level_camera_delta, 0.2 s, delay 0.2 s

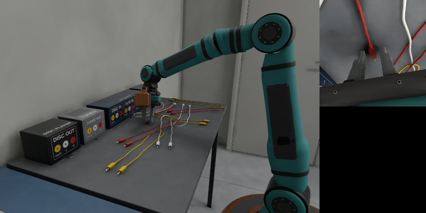R -59 377 999, -8 96 -26, 97 1 -26, 28. Camera 1198, 0 29 96, 100 -1 0

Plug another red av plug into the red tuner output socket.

R500505500
